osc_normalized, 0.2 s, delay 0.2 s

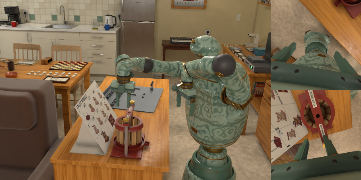R 603 -8 268, 1 0 -100, -82 58 -1, 41. L 288 73 226, 0 0 -100, 0 -100 0, 110. Base. Camera 1082 1212 832, -38 -86 -35, -92 40 2

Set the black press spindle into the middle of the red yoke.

[0.000, 0.000, 0.000, 0.000, 0.000, 0.000, 0.25, 0.000, 0.000, 0.000, 0.000, 0.000, 0.000, -1.00, -0.012, 0.008, -0.031]
